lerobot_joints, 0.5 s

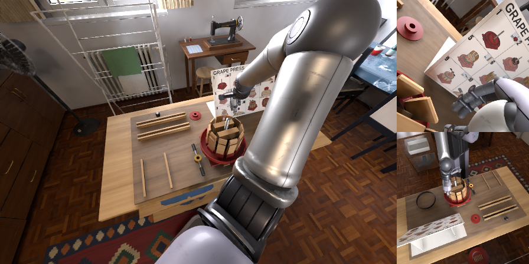R joints 170 32 -49 109 -44 -18 25, 317 -520 216, -23 7 -97, 68 -70 -21, 18, tips 13 24 105, 20 54 105, 6 55 106, -8 33 55. Torso joints 820. Base. Head -46 53. Camera 102 -56 685, 42 -43 -80, -72 -70 0
{"j1.pos": 169.8, "j2.pos": 31.9, "j3.pos": -48.7, "j4.pos": 109.1, "j5.pos": -43.9, "j6.pos": -18.5, "j7.pos": 24.8, "grip.pos": 23, "thumb_x.pos": 12.7, "thumb_y.pos": 23.8, "thumb_z.pos": 104.8, "index_x.pos": 19.9, "index_y.pos": 54.4, "index_z.pos": 105.4, "middle_x.pos": 5.6, "middle_y.pos": 55.0, "middle_z.pos": 105.7, "ring_x.pos": -8.0, "ring_y.pos": 33.4, "ring_z.pos": 55.4, "t1.pos": 820.1, "forward.pos": 0.0, "left.pos": 0.0, "turn_left.pos": 0.0, "pan.pos": -45.7, "tilt.pos": 53.0}

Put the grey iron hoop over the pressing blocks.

{"j1.pos": 169.6, "j2.pos": 48.2, "j3.pos": -59.4, "j4.pos": 90.7, "j5.pos": 1.8, "j6.pos": -26.7, "j7.pos": -55.6, "grip.pos": 23, "thumb_x.pos": 12.8, "thumb_y.pos": 23.6, "thumb_z.pos": 104.9, "index_x.pos": 19.9, "index_y.pos": 54.5, "index_z.pos": 105.5, "middle_x.pos": 5.6, "middle_y.pos": 54.2, "middle_z.pos": 105.8, "ring_x.pos": -8.0, "ring_y.pos": 33.5, "ring_z.pos": 55.4, "t1.pos": 819.5, "forward.pos": 0.2, "left.pos": -0.2, "turn_left.pos": 0.0, "pan.pos": -45.7, "tilt.pos": 53.0}
